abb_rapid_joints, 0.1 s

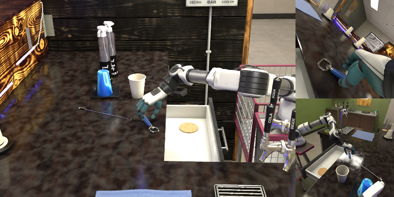R joints 38 67 -82 106 -58 -69 78, 364 -780 187, 0 -26 -96, 52 -82 22, 38, tips 15 20 124, 21 74 126, 4 73 125, -12 75 122. Camera 1814 -665 1006, -89 -7 -45, -6 100 -3
MoveAbsJ [38.5,66.8,-81.6,106.4,-57.6,-69.4,78.5], vmax, fine, tool0;
g_MoveTo 38.3;
Set_thumb [14.7,20.1,124.3];
Set_index [21.0,73.7,125.7];
Set_middle [4.0,73.2,124.9];
Set_ring [-12.5,74.6,121.8];

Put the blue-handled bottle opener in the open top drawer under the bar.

MoveAbsJ [38.7,67.5,-81.3,106.3,-56.8,-69.5,78.3], vmax, fine, tool0;
g_MoveTo 37.8;
Set_thumb [14.6,20.3,123.8];
Set_index [21.0,73.5,124.9];
Set_middle [4.0,73.4,124.9];
Set_ring [-12.5,74.5,121.8];
